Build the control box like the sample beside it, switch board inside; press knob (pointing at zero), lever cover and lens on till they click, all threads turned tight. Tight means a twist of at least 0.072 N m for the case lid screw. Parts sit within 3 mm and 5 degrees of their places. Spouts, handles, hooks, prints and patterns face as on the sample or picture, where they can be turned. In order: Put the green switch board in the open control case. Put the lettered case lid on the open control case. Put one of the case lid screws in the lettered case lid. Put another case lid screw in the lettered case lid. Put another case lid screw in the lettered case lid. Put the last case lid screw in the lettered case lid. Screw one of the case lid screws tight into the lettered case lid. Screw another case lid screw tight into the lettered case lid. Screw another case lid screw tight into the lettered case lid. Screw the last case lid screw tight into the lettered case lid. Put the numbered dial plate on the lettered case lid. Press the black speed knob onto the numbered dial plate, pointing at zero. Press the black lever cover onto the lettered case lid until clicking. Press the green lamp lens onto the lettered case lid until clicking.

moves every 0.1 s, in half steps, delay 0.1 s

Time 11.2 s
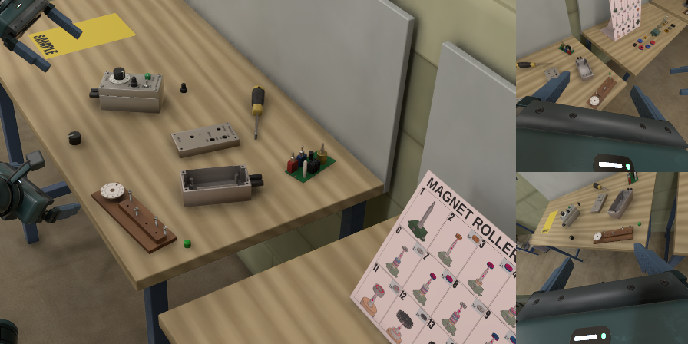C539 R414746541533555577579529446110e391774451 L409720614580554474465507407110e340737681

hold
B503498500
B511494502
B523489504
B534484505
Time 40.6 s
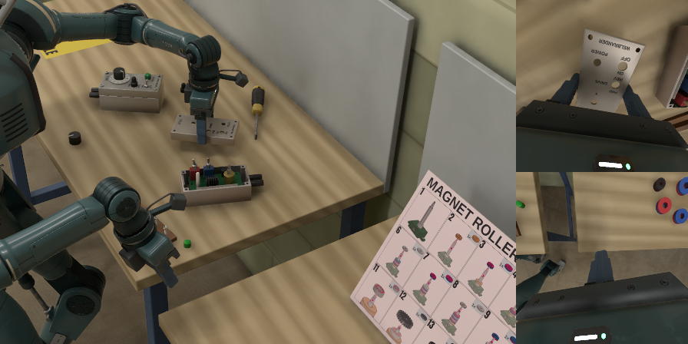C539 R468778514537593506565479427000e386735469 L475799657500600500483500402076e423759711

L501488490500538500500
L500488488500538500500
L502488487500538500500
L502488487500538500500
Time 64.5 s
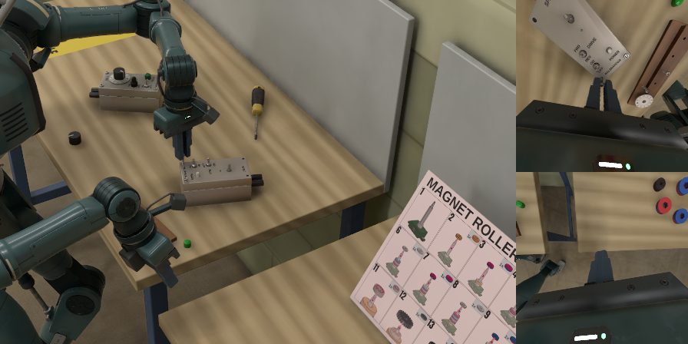C539 R468778514537593506565479427000e386735469 L464789620500600500424500435008e442743692

hold
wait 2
L500502500
L500506500
L500510500
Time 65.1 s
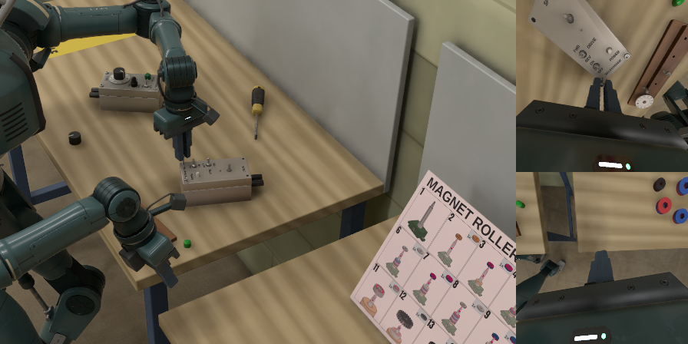C539 R468778514537593506565479427000e386735469 L464789620501600500424500435008e442744692

L500514500
L500516500
L500514500
L500510500
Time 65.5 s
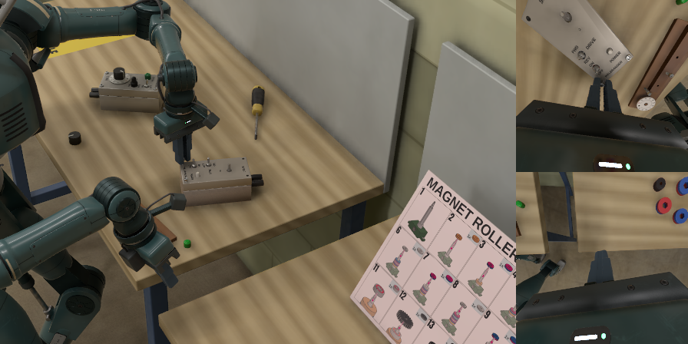C539 R468778514537593506565479427000e386735469 L464792620500600500424500435008e442745692

L500508500
hold
hold
L500502500500500500507
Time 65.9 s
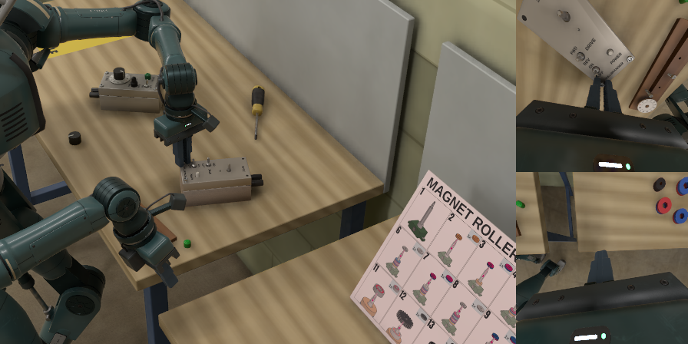C539 R468778514537593506565479427000e386735469 L464794620501600500424500435008e442746692

hold
hold
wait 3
L500498500
L500496500
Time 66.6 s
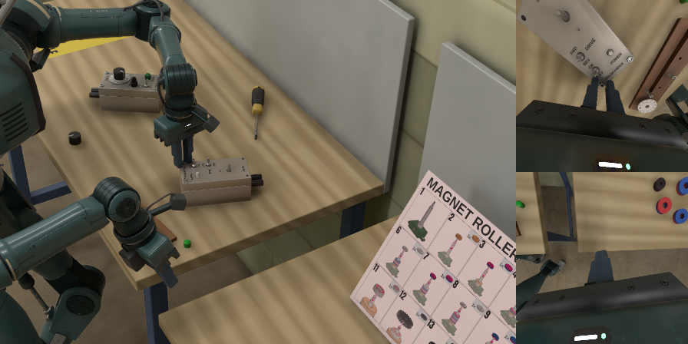C539 R468778514537593506565479427000e386735469 L464794620501600500424500435015e442746692

L502492499
L500486500
L496478497
L490474494
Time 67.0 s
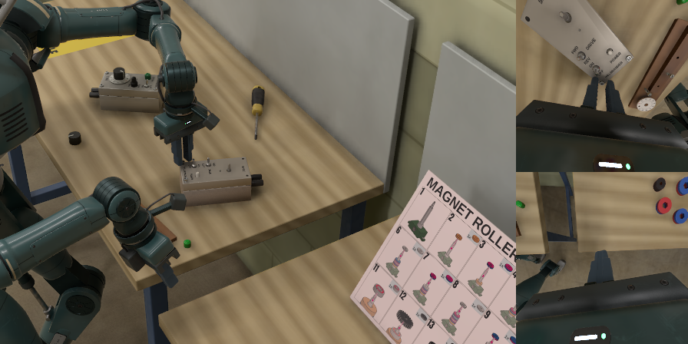C539 R468778514537593506565479427000e386735469 L464792620501600500424500435015e442745692

L476478486
L461488478501500502504
L441502469
L428516460
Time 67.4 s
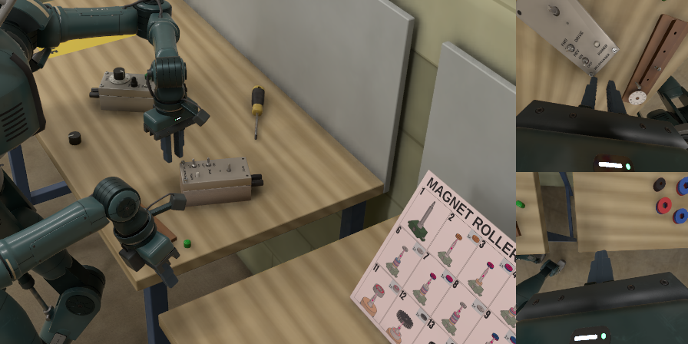C539 R468778514537593506565479427000e386735469 L458788617500600500424500435019e443743691

L421528457
L424532458
L437530464
L453526473
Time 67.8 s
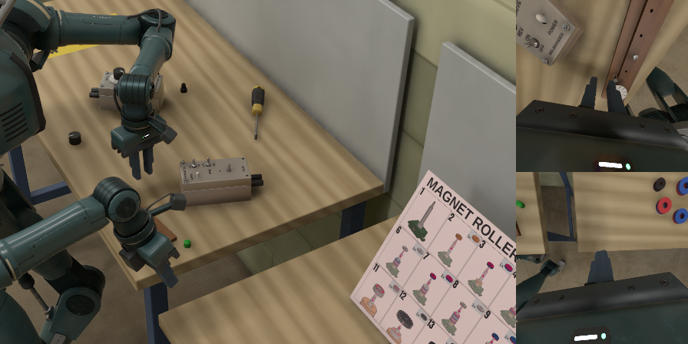C539 R468778514537593506565479427000e386735469 L440794607500600500424500435019e446749681

L473520485
L487512493
L496506497
hold
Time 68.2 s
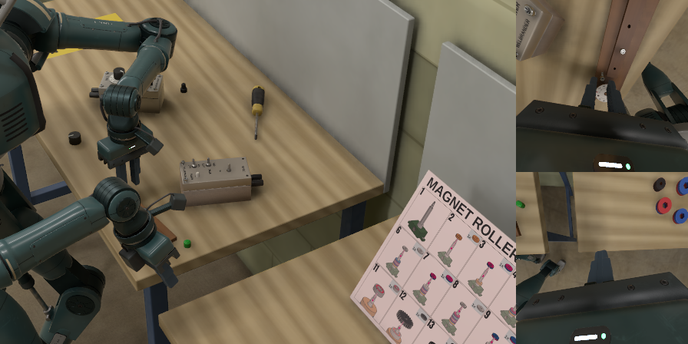C539 R468778514537593506565479427000e386735469 L436797605500600500424500435019e446751679

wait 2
L500502500
L500504500
L502510499
L502514499
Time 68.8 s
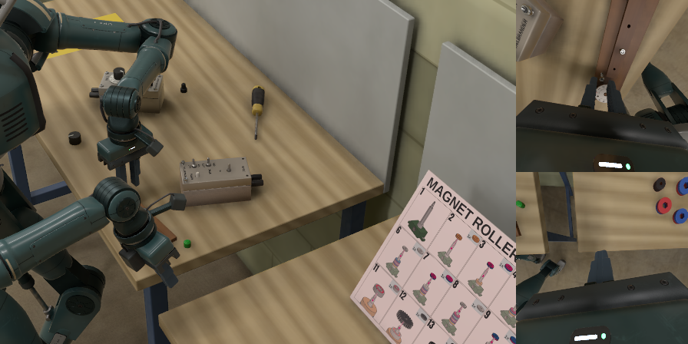C539 R468778514537593506565479427000e386735469 L436798604500600500424500435019e446751679

L502516499
L500514500
L500512500
L500508500
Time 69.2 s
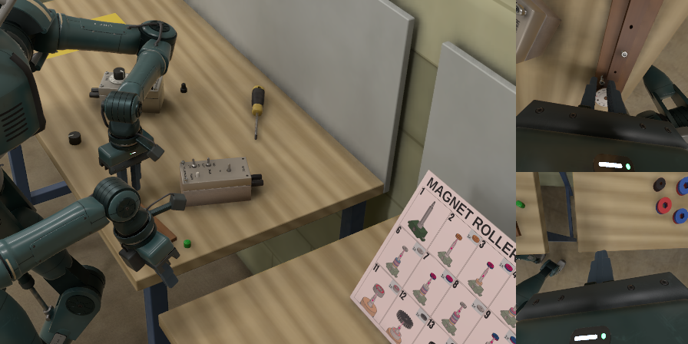C539 R468778514537593506565479427000e386735469 L437801604500600500424500435019e445752679

hold
hold
L500500500500500500495
hold
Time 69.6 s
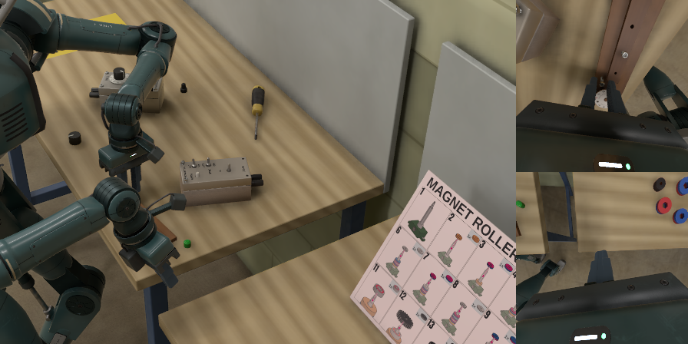C539 R468778514537593506565479427000e386735469 L437802604500600500424500435019e445753679

L500500500500500500496
hold
L500500500500500500497
hold
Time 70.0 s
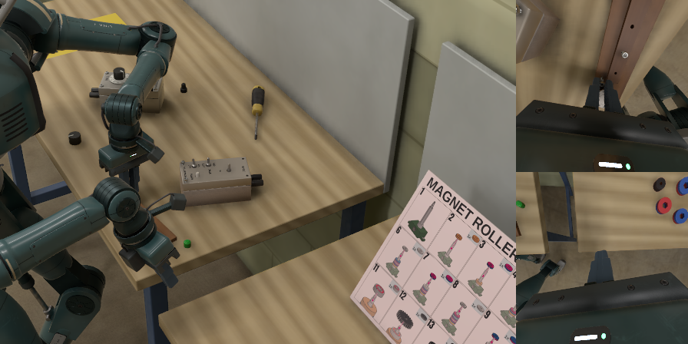C539 R468778514537593506565479427000e386735469 L437802604500600500424500435009e445753679

hold
hold
L500496500500500500497
L500488500
L500478500
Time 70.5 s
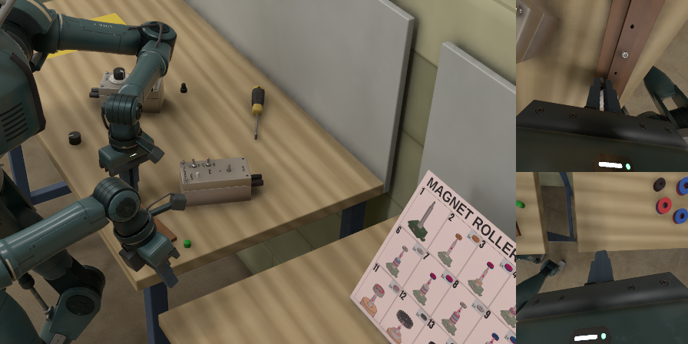C539 R468778514537593506565479427000e386735469 L437802604500600500424500435008e445753679

L504470500
L516462500
L531456503
L553454505
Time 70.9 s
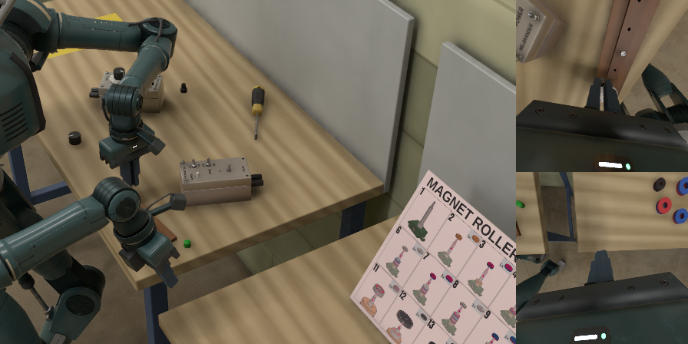C539 R468778514537593506565479427000e386735469 L438796604500600500424500435008e446750679

L573456508
L590460509
L600464511
L604470511
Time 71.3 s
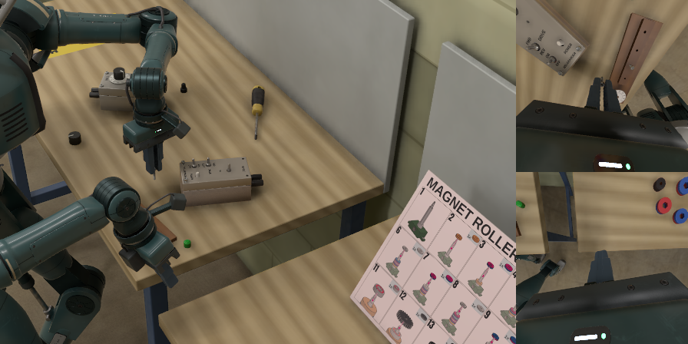C539 R468778514537593506565479427000e386735469 L453786606500600500424500435008e447744680

L606476510501500497500
L607484511
L607490511
L604502511
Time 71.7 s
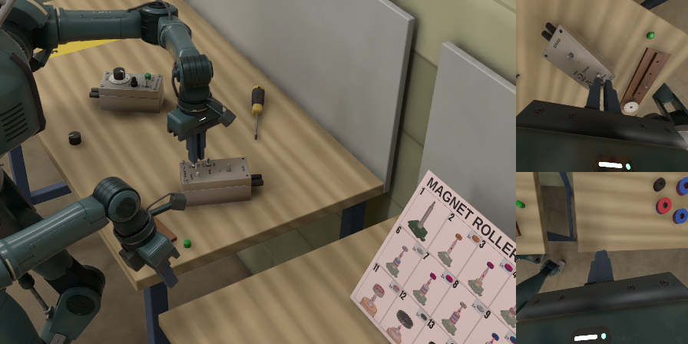C539 R468778514537593506565479427000e386735469 L478780609500600500424500435008e449738676

L596514508
L577522507
L558526506
L534526504
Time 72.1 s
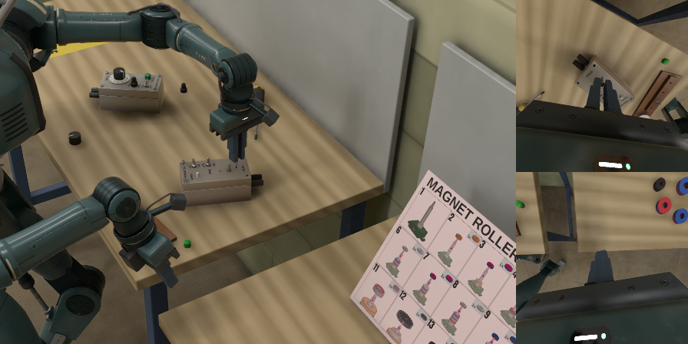C539 R468778514537593506565479427000e386735469 L497783611500600500424500435008e450738668

L514520501
L504510500
hold
hold
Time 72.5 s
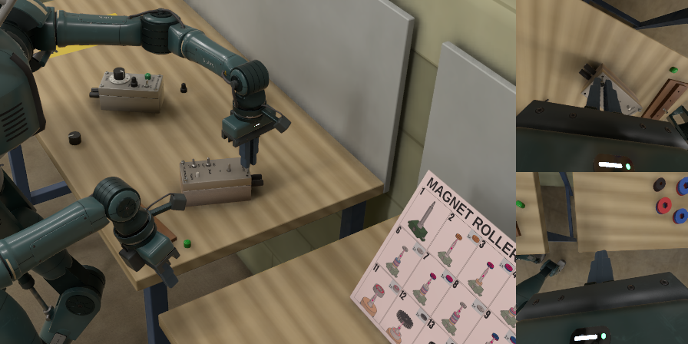C539 R468778514537593506565479427000e386735469 L500786611500600500424500435008e450739667

hold
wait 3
L498502501
hold
L498504501
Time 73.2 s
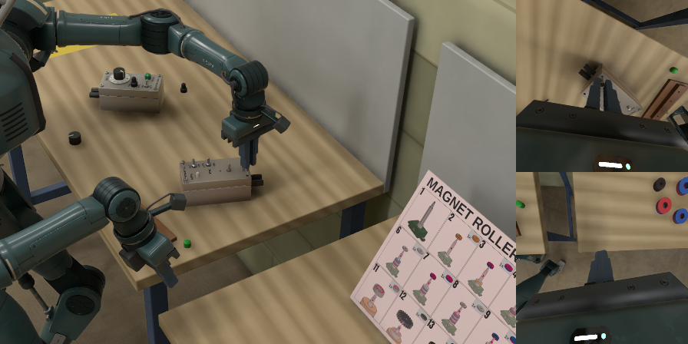C539 R468778514537593506565479427000e386735469 L500787611500600500424501435008e450739667

L498508501
L498510501
L500508500
L500506500
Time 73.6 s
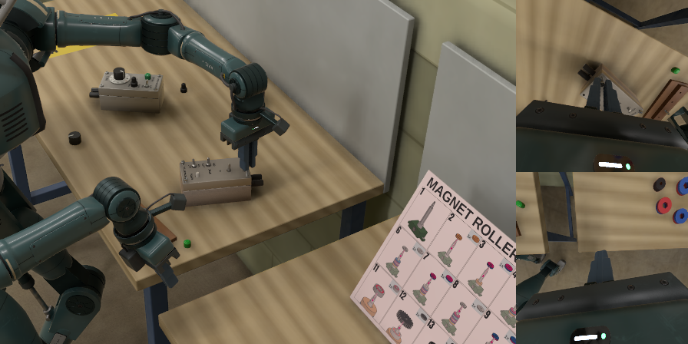C539 R468778514537593506565479427000e386735469 L500788611500600500424501435008e450740668

L500504500
hold
hold
L500502500
L500506500
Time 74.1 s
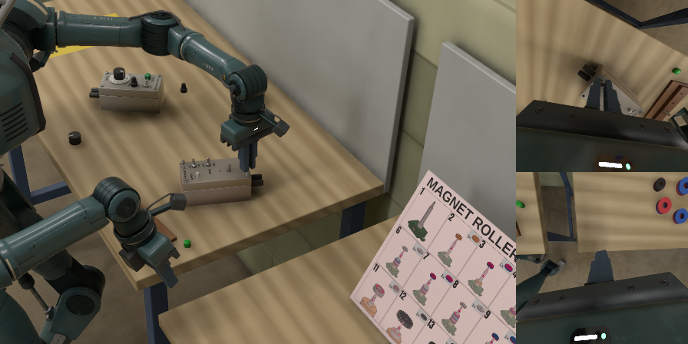C539 R468778514537593506565479427000e386735469 L499789611500600500424501435008e450740668

L500510500
L500512500
L500516500
L500516500
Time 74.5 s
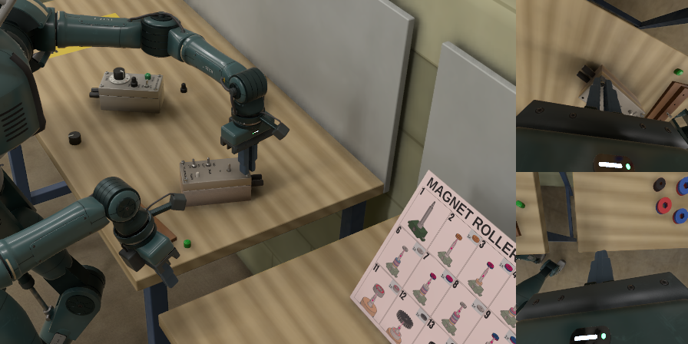C539 R468778514537593506565479427000e386735469 L499791611500600500424500435008e450741668

L500512500
L500508500
hold
hold
L500502500500500500507
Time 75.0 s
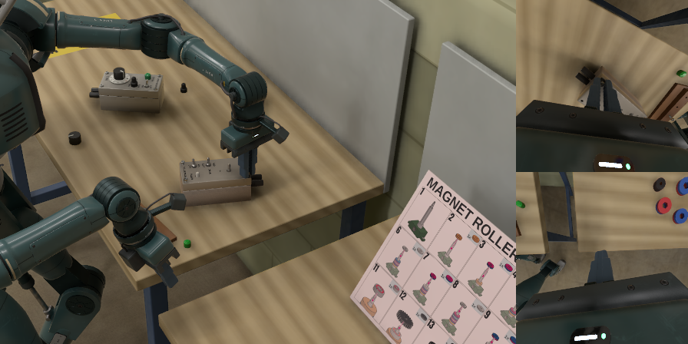C539 R468778514537593506565479427000e386735469 L499793611501600500424501435008e450742668

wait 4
L500500500
hold
hold
L500498500
L500496500
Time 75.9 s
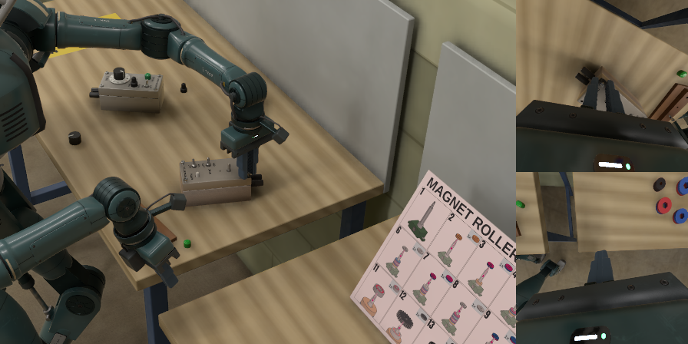C539 R468778514537593506565479427000e386735469 L499793611501600500424501435015e450742668

L500490500
L497486499
L491478496500496500500
L480474493500490500500
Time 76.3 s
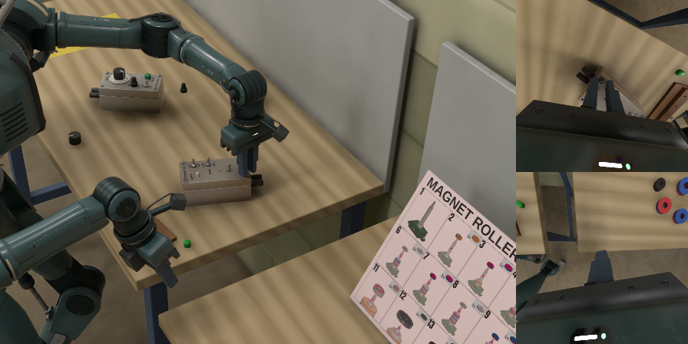C539 R468778514537593506565479427000e386735469 L499792611501600500424501435015e450741668

L460474486500484500500
L438478479500480500504
L417488471500476500500
L405500466499472503500
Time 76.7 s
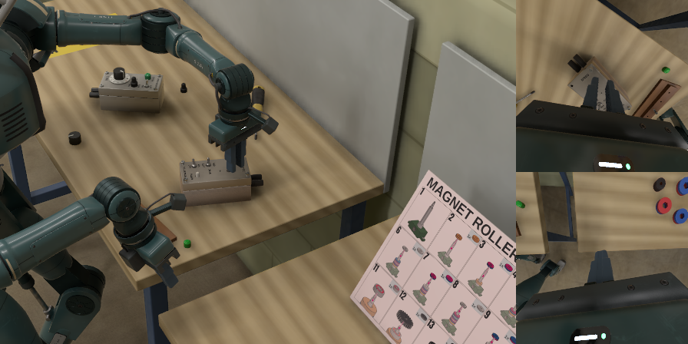C539 R468778514537593506565479427000e386735469 L489786607501600500433501426019e449740672

L400508464499470503500
L398514465500470500500
L398518465500470500500
L400522464501470502500
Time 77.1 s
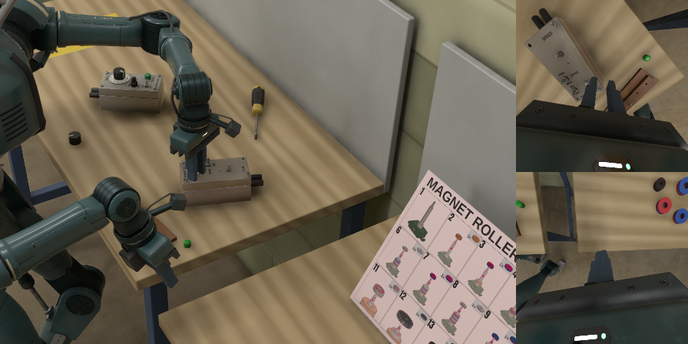C539 R468778514537593506565479427000e386735469 L470787601501600500448501414019e449743672

L405526466499470503500
L411530467499472503500
L426530475500478500500
L444526481500484500500
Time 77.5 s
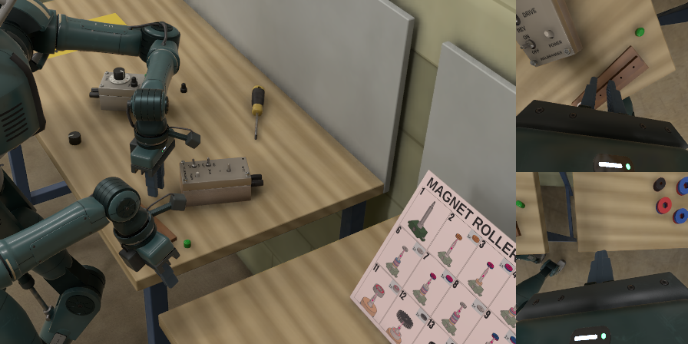C539 R468778514537593506565479427000e386735469 L450793593500600500468500405019e449748668

L465518487498490501500
L484512493501494502500
L495506498
L498502501500500500500
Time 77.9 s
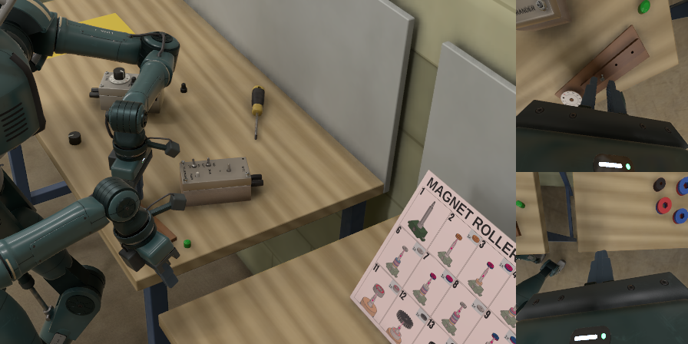C539 R468778514537593506565479427000e386735469 L441797590500600500476500403019e448752665

hold
hold
hold
L502502499
L502504499
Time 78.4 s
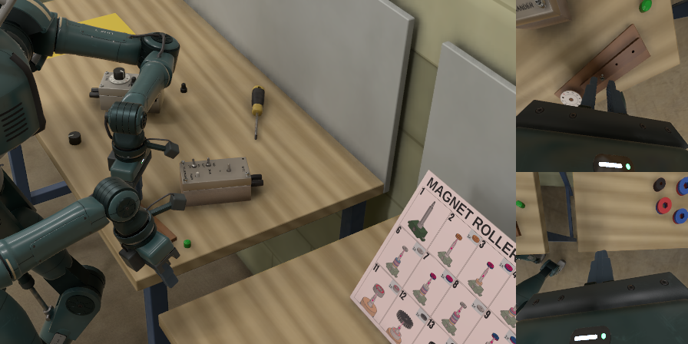C539 R468778514537593506565479427000e386735469 L441797590500600500476500403019e448752665

L502510499
L502514499
L502516499
L503516501
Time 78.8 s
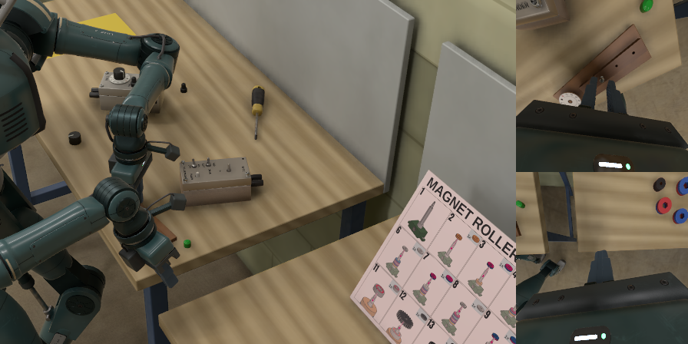C539 R468778514537593506565479427000e386735469 L441800590500600500476500403019e448753665

L501512502
L500508500
hold
hold
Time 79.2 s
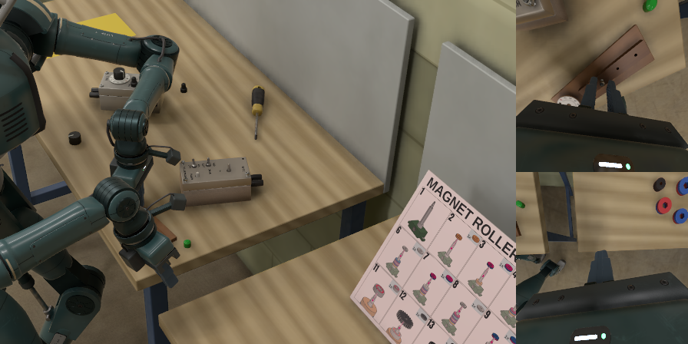C539 R468778514537593506565479427000e386735469 L442802590500600500476500403019e448754665

L500500500500500500495
hold
L500500500500500500496
hold
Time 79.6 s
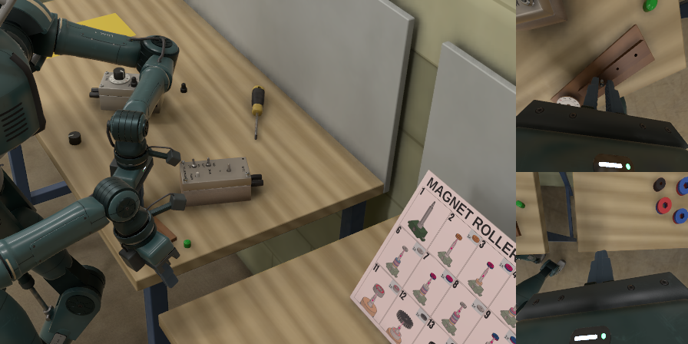C539 R468778514537593506565479427000e386735469 L442802590500600500476500403014e448754665

L500500500500500500497
hold
hold
hold
L500494500
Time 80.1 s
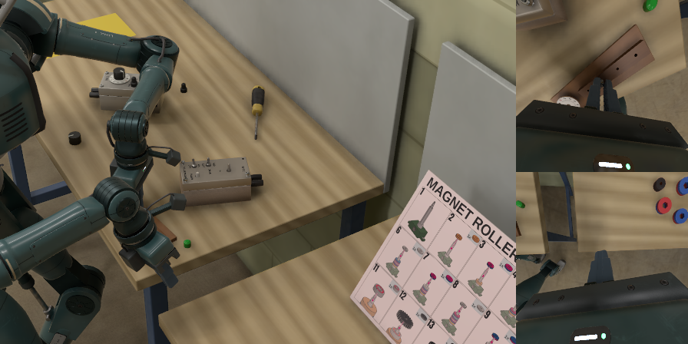C539 R468778514537593506565479427000e386735469 L442802590500600500476500403008e448754665

L500488500
L500478500
L502468503500498500500
L515460510500494500500
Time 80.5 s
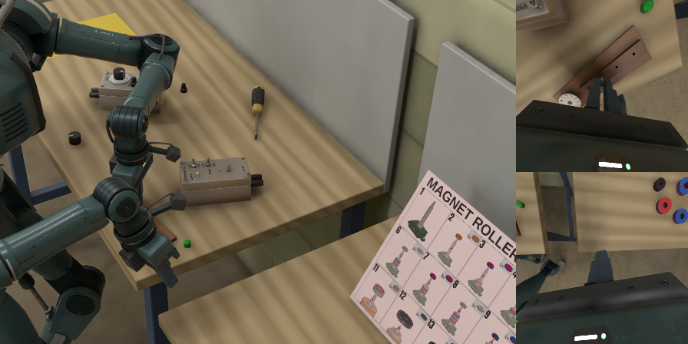C539 R468778514537593506565479427000e386735469 L442799590500600500476500403008e448753665

L530454517500488500500
L549454530500478500500e504460532
L565454542500470500500e503446542
L578456550500466500500e498454547
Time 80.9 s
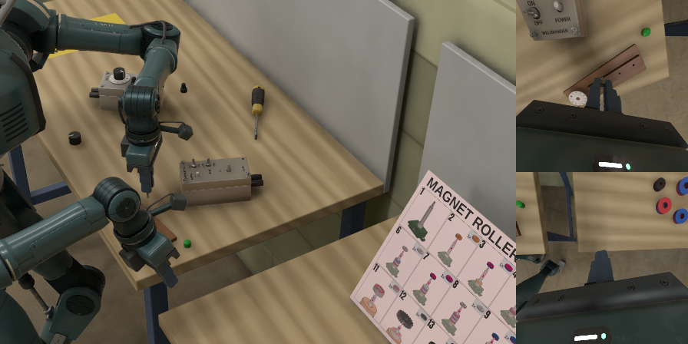C539 R468778514537593506565479427000e386735469 L451788597501600500492500400008e449744671

L585462554500462500500
L588468556500462500500
L592476559500462500500
L594484558500462500500
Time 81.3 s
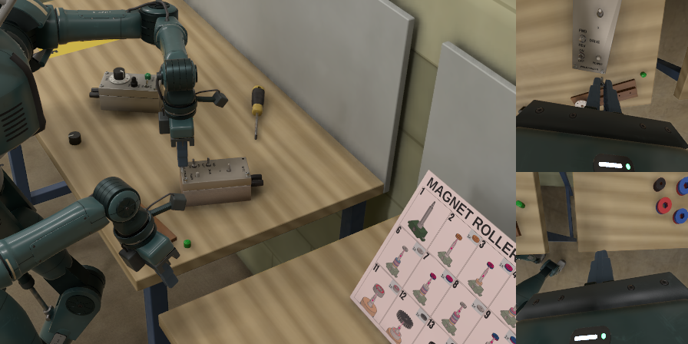C539 R468778514537593506565479427000e386735469 L470780609500600500520500402008e448739680

L592492559502462499500
L589504558502462499500
L585516554499464498500
L570526543499470498500
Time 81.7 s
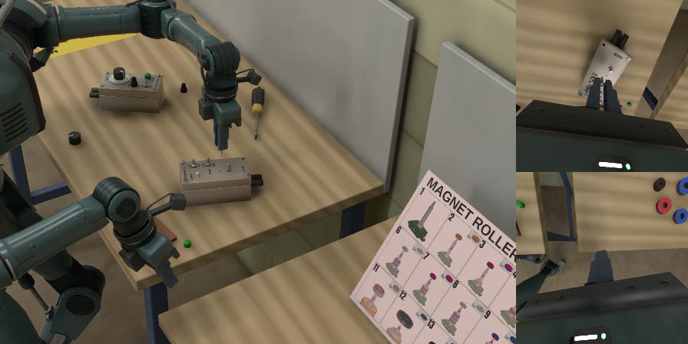C539 R468778514537593506565479427000e386735469 L487780620500600500543500410008e447737682

L550530532502478499500
L529524518502488499500
L514516508499494498500
L504508503
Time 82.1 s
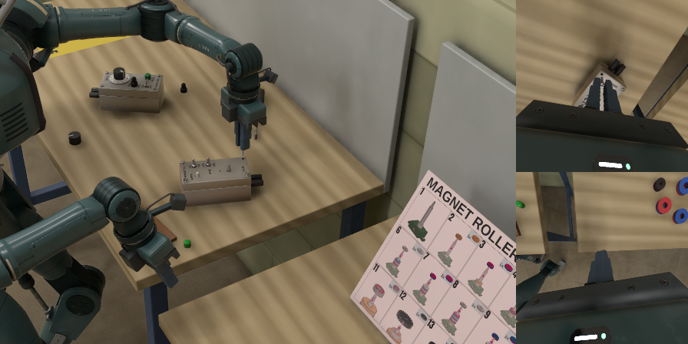C539 R468778514537593506565479427000e386735469 L497786626500600500556500417008e447739682

hold
L499500498502500499500
hold
L500500500
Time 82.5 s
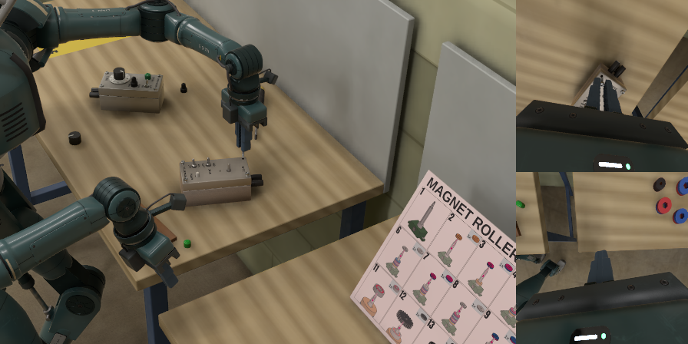C539 R468778514537593506565479427000e386735469 L497786626500600500556500417008e447740682

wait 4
L500502500
L500504500
L500508500
L498508501
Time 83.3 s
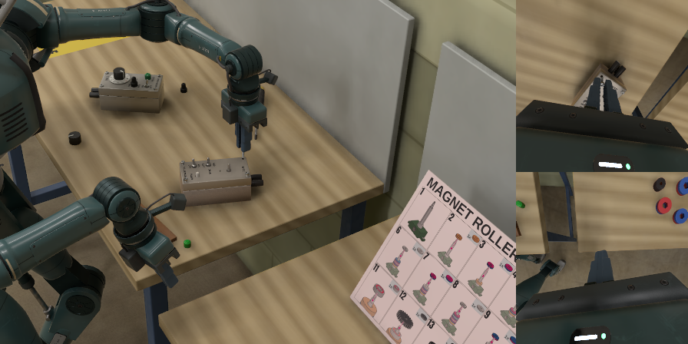C539 R468778514537593506565479427000e386735469 L497787626501600500556500417008e447740682

L498510501
L500510500
hold
L500504500
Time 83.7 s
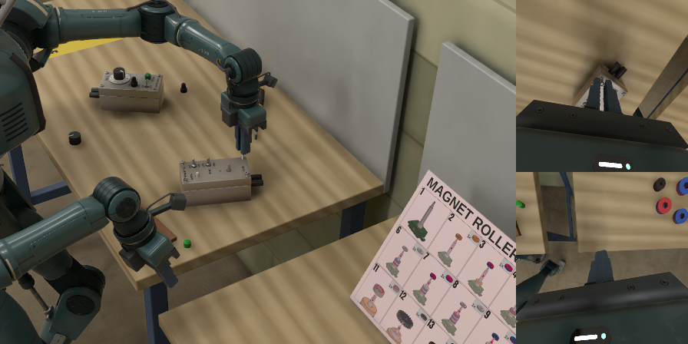C539 R468778514537593506565479427000e386735469 L497789626501600500556500417008e447741682

hold
hold
hold
L500502500
L500504500
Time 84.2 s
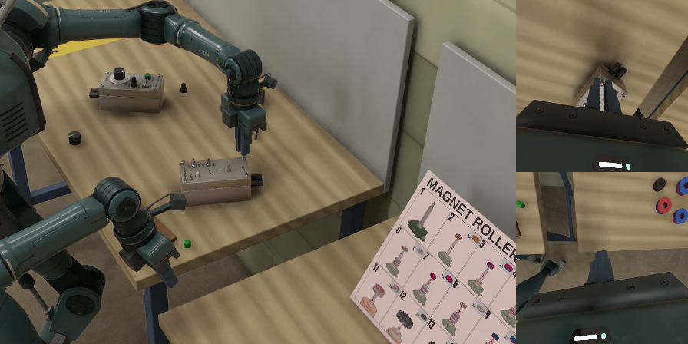C539 R468778514537593506565479427000e386735469 L497789626501600500556500417008e447741682

L500510500
L500514500
L500516500
L500514500
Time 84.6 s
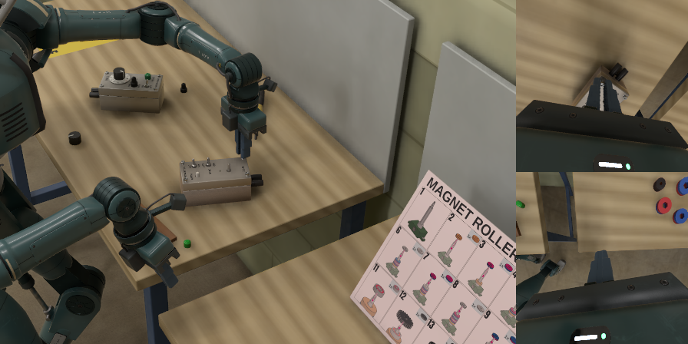C539 R468778514537593506565479427000e386735469 L497792626500600500556500417008e447742682

L500510500
L500508500
hold
hold
R501502513502502499500
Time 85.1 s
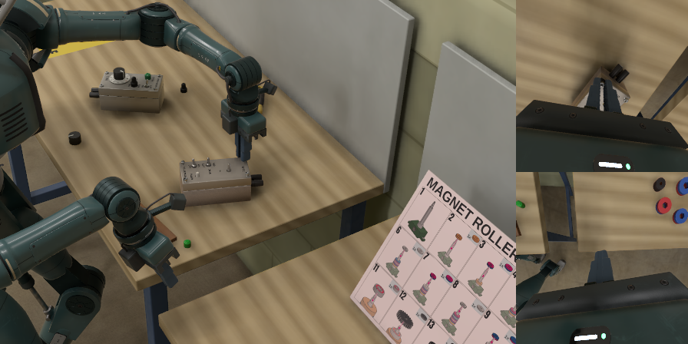C539 R468778514537593506565479427000e386735469 L497793626501600500556500417008e446743682

R501502527503502498500
R502504549506502494500
R502504570508504493500
R500506591511506491500
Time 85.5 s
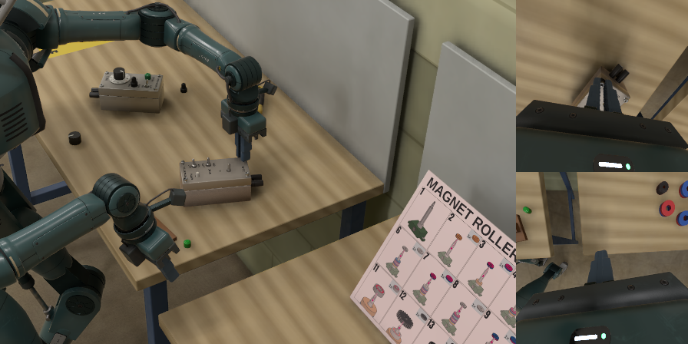C539 R468779522539592508563480425000e389736470 L497793626501600500556500417008e446743682

R502506602513508490500
R502508606513506490500
R501506609515506490500
R502506611515506490500
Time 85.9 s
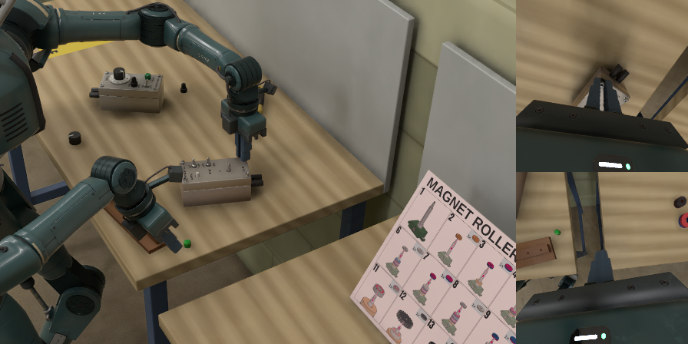C539 R468780541545588513559482421000e398739474 L497793626501600500556500417008e446743682

R502508611515506490500e569518546
R503508608515508490500e569516551
R502506606515506490500
R501506609515506490500
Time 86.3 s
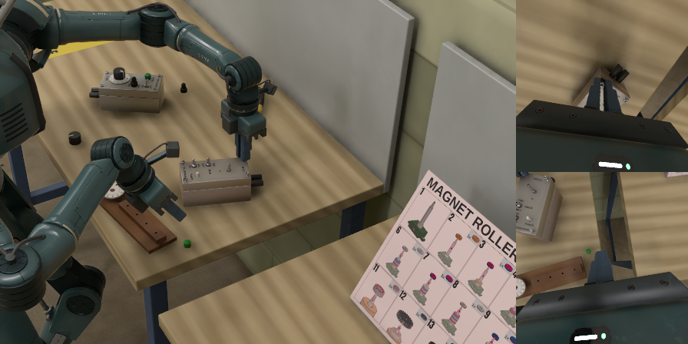C539 R469781568554582521552487416000e416745487 L497793626501600500556500417008e446743682

R501506609516506491500
R501506609516506491500
R502506606516506491500
R502512602516506491500
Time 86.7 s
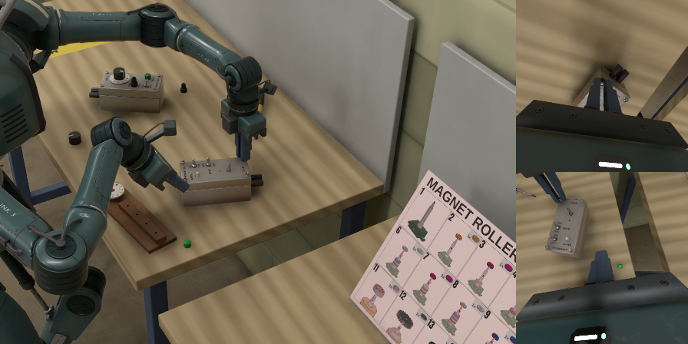C539 R469782588559576527549492413000e426750500 L497793626501600500556500417008e446743682

R503516592514504492500e529528577
R501522572512504493500e517526559
R500524553510502494500
R499522528
